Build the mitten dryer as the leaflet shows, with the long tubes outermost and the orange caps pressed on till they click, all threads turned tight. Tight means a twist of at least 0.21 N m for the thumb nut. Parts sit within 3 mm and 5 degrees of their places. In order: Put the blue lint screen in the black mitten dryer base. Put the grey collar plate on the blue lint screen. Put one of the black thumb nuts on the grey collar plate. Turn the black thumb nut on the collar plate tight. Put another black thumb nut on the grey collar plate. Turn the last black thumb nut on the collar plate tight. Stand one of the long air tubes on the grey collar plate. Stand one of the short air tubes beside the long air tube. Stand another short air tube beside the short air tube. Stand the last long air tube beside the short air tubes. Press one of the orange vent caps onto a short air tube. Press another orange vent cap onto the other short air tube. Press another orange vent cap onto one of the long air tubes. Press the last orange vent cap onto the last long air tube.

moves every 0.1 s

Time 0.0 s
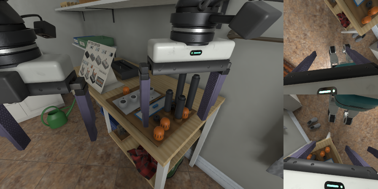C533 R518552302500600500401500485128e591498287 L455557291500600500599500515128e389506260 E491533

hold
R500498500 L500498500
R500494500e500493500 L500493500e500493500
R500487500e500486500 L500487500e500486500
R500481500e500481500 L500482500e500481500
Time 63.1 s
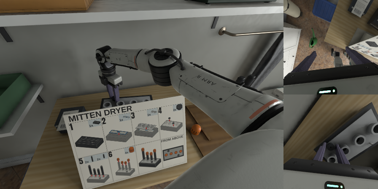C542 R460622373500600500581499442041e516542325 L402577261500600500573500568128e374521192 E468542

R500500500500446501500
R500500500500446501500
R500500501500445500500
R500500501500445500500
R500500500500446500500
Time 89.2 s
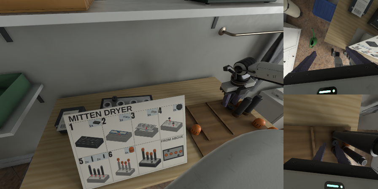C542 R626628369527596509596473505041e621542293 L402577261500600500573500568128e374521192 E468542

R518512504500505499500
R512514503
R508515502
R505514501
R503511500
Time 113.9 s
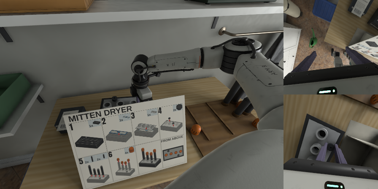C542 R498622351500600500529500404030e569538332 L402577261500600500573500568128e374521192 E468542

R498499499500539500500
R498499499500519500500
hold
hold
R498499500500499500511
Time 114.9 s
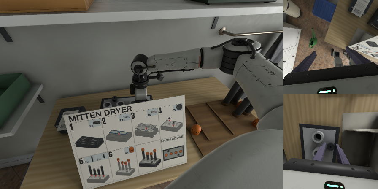C542 R498622351500600500509500400041e568539332 L402577261500600500573500568128e374521192 E468542

R500500500500460500500
R500500500500451500500
R500500500500450500500
R500500500500450500500e501499500
R500500500500449500500
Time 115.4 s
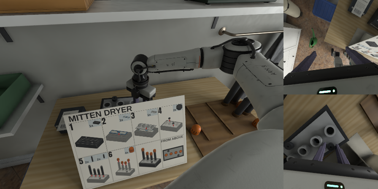C542 R498622351500600500584500446041e569539332 L402577261500600500573500568128e374521192 E468542

R500500500500449500500
R500500500500450500500
R500500500500450500500e500498501
R500500500500449500500
R500500500500449500500
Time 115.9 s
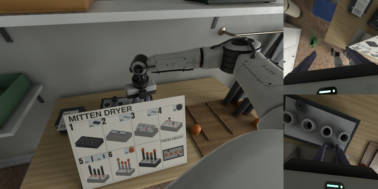C542 R498622351500600500593500538041e568538332 L402577261500600500573500568128e374521192 E468542

R500500500500450500500
R500500500499450500500
R500500500499450500500e500498501
R500500500500449501500
R500500500500449501500
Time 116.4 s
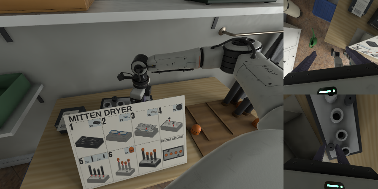C542 R498622351500600500523500597041e569538332 L402577261500600500573500568128e374521192 E468542

R500500500500450500500
R500500500500450500500
R500500500500449500500e499498501
R500500500500450500500
R500500500500450500500
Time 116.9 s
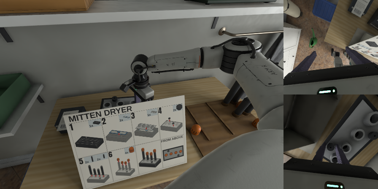C542 R498622351500600500435500576041e569538332 L402577261500600500573500568128e374521192 E468542

R500500500500453500500
R500500500500470500500
hold
hold
R500500500500500500460
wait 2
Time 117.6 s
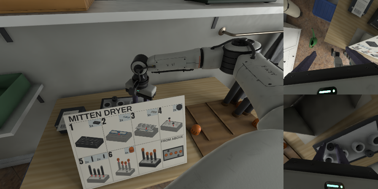C542 R498622351500600500412500547041e569539332 L402577261500600500573500568128e374521192 E468542

hold
hold
hold
R500500501500504500500
R500500501500522500500
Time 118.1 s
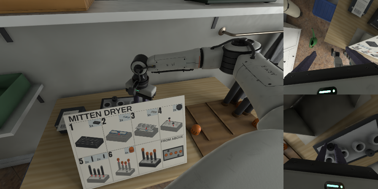C542 R498622351500600500415500553030e568539332 L402577261500600500573500568128e374521192 E468542

R500500501500540500500e500498501
R500500500500549500500
R500500500500550500500
R500500500500550500500
R500500500500551500500e499499501
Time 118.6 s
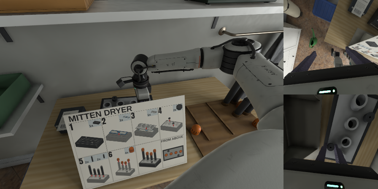C542 R498622351500600500490500599030e569539332 L402577261500600500573500568128e374521192 E468542

R500500500500551500500
R500500500500551500500
R500500499500550500500
R500500499500550500500e499499501
R500500499500551500500
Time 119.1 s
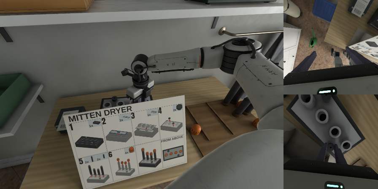C542 R498622351500600500575500566030e569538332 L402577261500600500573500568128e374521192 E468542

R500500499500551500500
R500500499500550499500
R500500499500550499500e499498501
R500500499500551500500
R499500498500551500500
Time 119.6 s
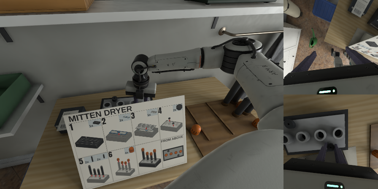C542 R498622352500600500597500476030e569538332 L402577261500600500573500568128e374521192 E468542

R499500498499550500500
R499500498499550500500e498499501
R499500499499550500500
R499500499499550500500
R498500499499551500500
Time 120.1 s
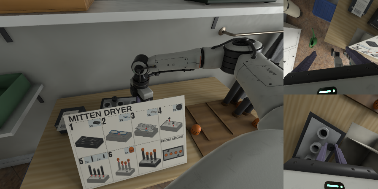C542 R498622351500600500538500407030e569539332 L402577261500600500573500568128e374521192 E468542

R498500499499547500500
R498500499499529500500e498498501
R498500499499511500500
hold
hold
R498500500499499500511
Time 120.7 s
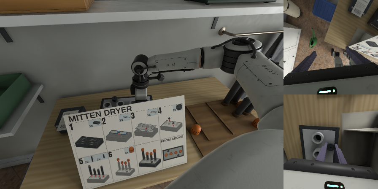C542 R498622351500600500502500400030e569538332 L402577261500600500573500568128e374521192 E468542

hold
hold
hold
R500499499500496500500
R500499499500479500500
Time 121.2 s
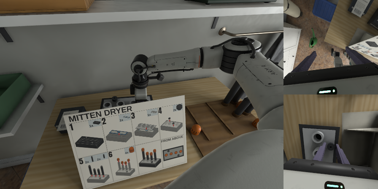C542 R498622351500600500504500400041e568538332 L402577261500600500573500568128e374521192 E468542

R500500500500460500500
R500501501500451500500
R500500500500449500500
R500500500500449500500e500498501
R500500500500450500500
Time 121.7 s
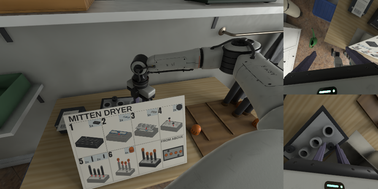C542 R498622351500600500579500438041e568538332 L402577261500600500573500568128e374521192 E468542

R500500500500450500500
R500500500500449500500
R500500500500449500500
R500500500500450500500e500498501
R500500500500450501500
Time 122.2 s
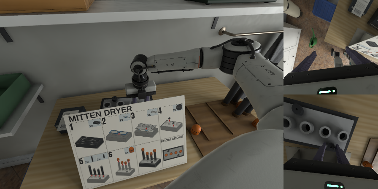C542 R498622351501600500596499528041e568538332 L402577261500600500573500568128e374521192 E468542

R500500500500449501500
R500500500500449500500
R500500500500450500500
R500500500500450500500e500498501
R501500500500450500500
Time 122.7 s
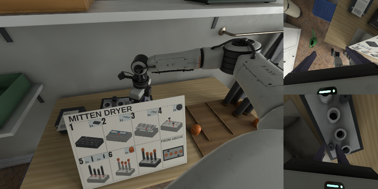C542 R498622351500600500533500595041e569538332 L402577261500600500573500568128e374521192 E468542

R500500500500449500500
R500500500500449500500
R500500500500450500500
R500500500500450500500e500498501
R500500500500450500500
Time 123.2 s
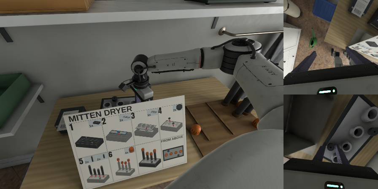C542 R498622351500600500442500581041e569538332 L402577261500600500573500568128e374521192 E468542

R500500500500453500500
R500500500500470500500
hold
hold
R500500500500500500460
hold
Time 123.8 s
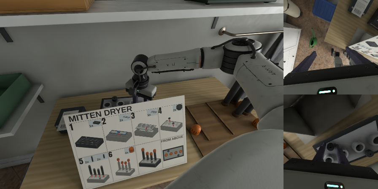C542 R498622351500600500412500547041e569539332 L402577261500600500573500568128e374521192 E468542

hold
hold
hold
hold
R500500501500504500500
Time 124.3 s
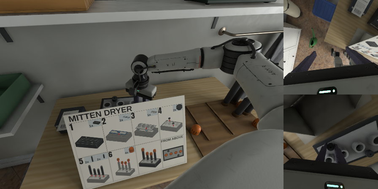C542 R498622351500600500412500547030e569539332 L402577261500600500573500568128e374521192 E468542

R500500501500522500500
R500500501500540500500
R500500500500549500500e499498501
R500500500500550500500
R500500500500550500500
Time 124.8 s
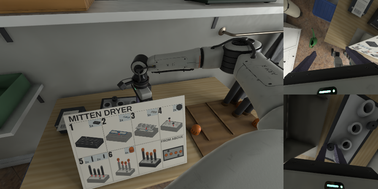C542 R498622351500600500471500596030e569538332 L402577261500600500573500568128e374521192 E468542

R500500500500551500500
R500500500500551500500
R500500500500550500500e500498501
R500500499500550500500
R500500499500551500500
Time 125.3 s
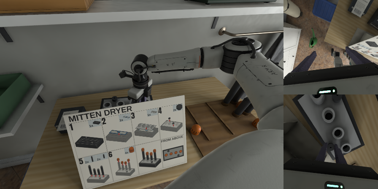C542 R498622351500600500561500579030e569538332 L402577261500600500573500568128e374521192 E468542

R500500499500551500500
R500500499500550500500e499499501
R500500499500550500500
R500500499500551500500
R500500498500551500500
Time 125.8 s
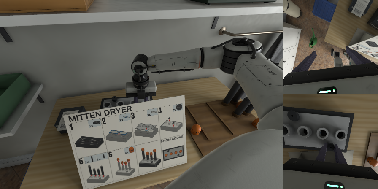C542 R498622352500600500600500495030e569539332 L402577261500600500573500568128e374521192 E468542

R499500498500550500500e499499501
R499500498499550500500
R499500498499550500500
R499500499500551500500
R499500499500551500500e498498501
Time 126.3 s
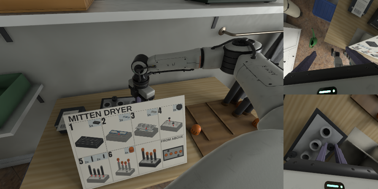C542 R498622351500600500554500416030e569539332 L402577261500600500573500568128e374521192 E468542

R498500499500550500500
R498500499500547500500
R498500499500529500500
R498500499499510500500
hold
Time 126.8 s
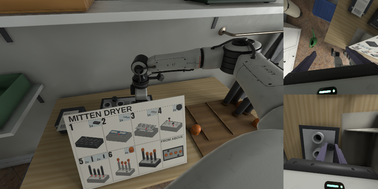C542 R498622351500600500502500400030e569539332 L402577261500600500573500568128e374521192 E468542

hold
R498500500500499500511
hold
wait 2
R500500500499496500500
R500500499499479500500
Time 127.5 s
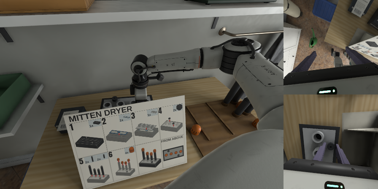C542 R498622351500600500505500400041e569539332 L402577261500600500573500568128e374521192 E468542

R500500500500460500500
R500500500500451500500e500498501
R500500500500450500500
R500500500500450500500
R500499500500449500500
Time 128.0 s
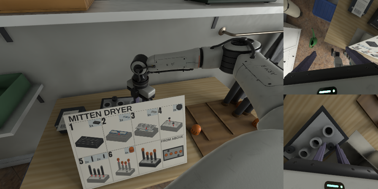C542 R498622351501600500578499438041e568538332 L402577261500600500573500568128e374521192 E468542

R500500500500449501500
R500500500500449501500e501498501
R500500500500450500500
R500500500500450500500
R500500500500450500500
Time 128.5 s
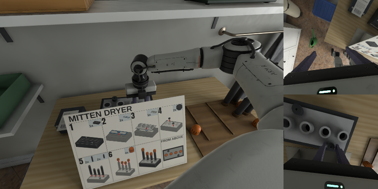C542 R498622351500600500596500528041e568538332 L402577261500600500573500568128e374521192 E468542

R500500500500449500500
R500500500500449500500e500498501
R500500500500450500500
R500500500500450500500
R500500500500449500500
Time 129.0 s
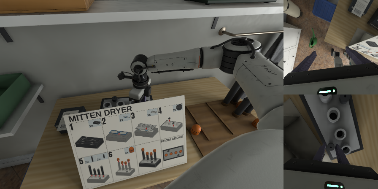C542 R498622351500600500542500591041e568538332 L402577261500600500573500568128e374521192 E468542

R500500500500449500500
R500500500499450500500e500498501
R500500500499450500500
R500500500500450500500
R500500500500449500500
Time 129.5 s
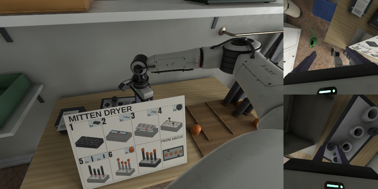C542 R498622351500600500442500581041e568538332 L402577261500600500573500568128e374521192 E468542

R500500500500453500500
R500500500500471500500
R500500500500490500500
hold
R500500500500500500460
hold
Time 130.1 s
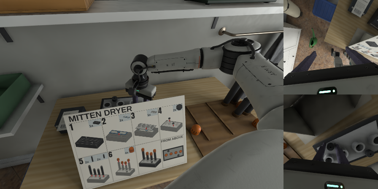C542 R498622351500600500412500548041e568539332 L402577261500600500573500568128e374521192 E468542

hold
hold
hold
hold
R500500501500504501500
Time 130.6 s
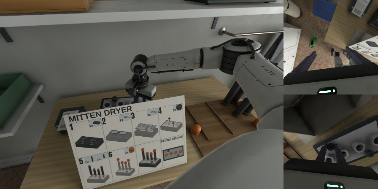C542 R498622351501600500412501548030e568539332 L402577261500600500573500568128e374521192 E468542

R500500501500521501500e500498501
R500500501500540500500
R500500500500549500500
R500500500500550500500
R500500500500550500500e500499501
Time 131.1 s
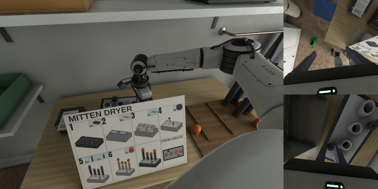C542 R498622351500600500471500596030e568539332 L402577261500600500573500568128e374521192 E468542

R500500500500551500500
R500500500500551500500
R500500500500551500500
R500500499500550500500e500498501
R500500499500550500500
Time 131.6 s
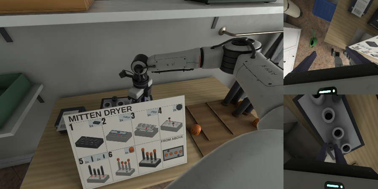C542 R498622351500600500561500579030e569538332 L402577261500600500573500568128e374521192 E468542

R500500499500551500500
R500500499500551499500
R500500499500550499500
R500500499500550499500e500498501
R500500499500550499500
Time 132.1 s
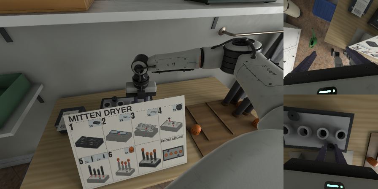C542 R498622352500600500600500496030e569538332 L402577261500600500573500568128e374521192 E468542

R499500498500551499500
R499500498500551499500
R499500499500550500500e498499501
R499500499500550500500
R499500499499551500500
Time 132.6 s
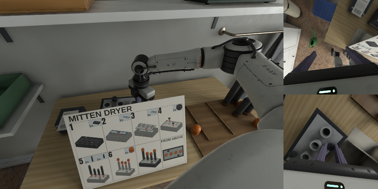C542 R498622352500600500554500416030e569538332 L402577261500600500573500568128e374521192 E468542

R498500499499551500500
R498500499499547500511e498499501
R498500499499529500500
R498500499499510500500
hold
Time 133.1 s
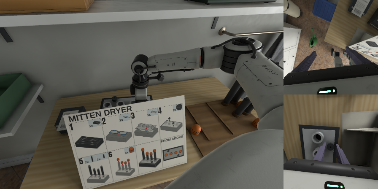C542 R498622351500600500502500400041e569538332 L402577261500600500573500568128e374521192 E468542

hold
hold
R500499500500496500500
R500500500500479500500
R500500500500461500500
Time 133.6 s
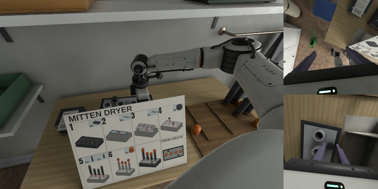C542 R498622351500600500524500403041e569538332 L402577261500600500573500568128e374521192 E468542

R500500500500452500500
R500500500500451500500
R500500500500451500500e500498501
R500500500500450500500
R500500500500450501500
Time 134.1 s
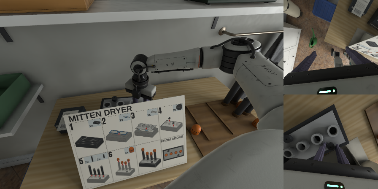C542 R498622351500600500592499461041e568538332 L402577261500600500573500568128e374521192 E468542

R500500500500450501500
R500500501500450500500e500498501
R500500500500451500500
R500500500500451500500
R500500500500450500500
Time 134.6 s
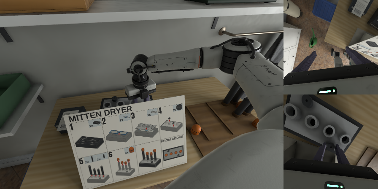C542 R498622351500600500586500551041e568538332 L402577261500600500573500568128e374521192 E468542

R500500500500450500500
R500500500500454501500e502499500
R500500500500471501500
R500500500500490500500
hold
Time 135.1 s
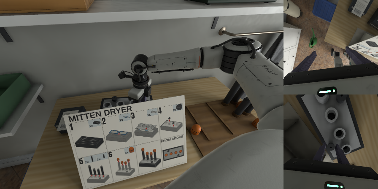C542 R498622351500600500547500588041e568538332 L402577261500600500573500568128e374521192 E468542

R500500500500501500460
hold
R500500500500500500500
hold
hold
hold
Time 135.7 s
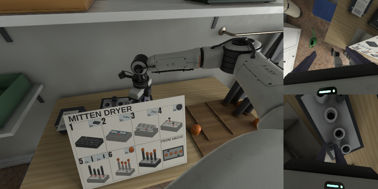C542 R498622351500600500548500588030e568538332 L402577261500600500573500568128e374521192 E468542

R500500499500503500500
R500500499500520500500
R500500499500537500500
R500500499500541500500
R500500499500537500500e499498501
